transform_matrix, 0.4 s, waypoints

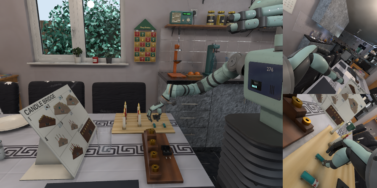R 508 -279 50, 0 0 -100, 100 1 0, 24, tips 13 21 104, 20 58 105, 5 57 105. L 457 356 504, 85 -51 -15, -52 -85 -4, 81, tips 13 10 103, 18 -89 104, 3 -89 105. Base. Camera 637 672 464, -5 -96 -26, -100 5 2
right matrix: -0.008 1.000 0.001 0.508 1.000 0.008 0.002 -0.279 0.002 0.001 -1.000 0.050; gripper: 0.024; thumb: 0.013 0.021 0.104; index: 0.020 0.058 0.105; middle: 0.005 0.057 0.105
left matrix: 0.107 -0.517 0.849 0.457 -0.111 -0.855 -0.507 0.356 0.988 -0.040 -0.149 0.504; gripper: 0.081; thumb: 0.013 0.010 0.103; index: 0.018 -0.089 0.104; middle: 0.003 -0.089 0.105
base: 0.000 0.000 0.000

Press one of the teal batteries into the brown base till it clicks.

right matrix: -0.008 1.000 0.002 0.508 1.000 0.008 0.001 -0.279 0.001 0.002 -1.000 0.020
left matrix: 0.106 -0.516 0.850 0.457 -0.113 -0.855 -0.506 0.356 0.988 -0.042 -0.149 0.504
